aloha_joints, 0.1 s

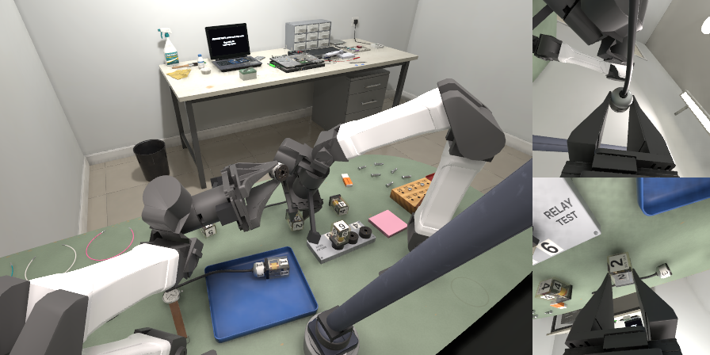R joints 46 -3 124 39 109 53, 293 -95 54, 47 0 -88, 17 98 9, 34. L joints 39 -33 159 -63 31 -55, 206 16 293, -19 -96 23, 25 18 95, 31. Camera -203 212 611, 74 -33 -59, -42 -91 -2
[0.685, -0.575, 2.781, -1.096, 0.539, -0.960, 0.41, 0.797, -0.048, 2.159, 0.674, 1.911, 0.932, 0.45]

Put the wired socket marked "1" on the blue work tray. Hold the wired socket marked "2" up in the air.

[0.685, -0.575, 2.781, -1.096, 0.539, -0.960, 0.28, 0.791, -0.012, 2.169, 0.635, 1.944, 0.922, 0.32]
